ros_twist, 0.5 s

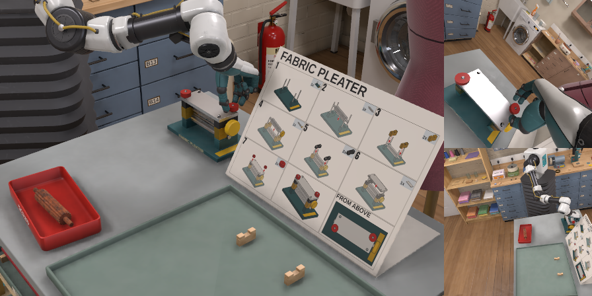R 535 -416 118, 0 0 -100, 64 76 0, 32, tips 15 24 124, 24 70 125, 7 70 125, -10 40 66, -21 39 60. Base. Camera 434 -1702 786, 5 85 -52, 100 -6 0

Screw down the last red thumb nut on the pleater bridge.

twist: {linear: {x: 0.002, y: 0.000, z: -0.007}, angular: {x: 0.00, y: 0.00, z: 0.72}}
gripper: {position: 0.026}
thumb: {thumb_x: 0.000, thumb_y: 0.007, thumb_z: -0.001}
index: {index_x: 0.000, index_y: -0.009, index_z: 0.000}
middle: {middle_x: 0.000, middle_y: -0.007, middle_z: 0.000}
ring: {ring_x: 0.000, ring_y: 0.000, ring_z: 0.000}
little: {little_x: 0.000, little_y: 0.000, little_z: 0.000}
cmd_vel: {linear: {x: 0.000, y: 0.000}, angular: {z: 0.000}}
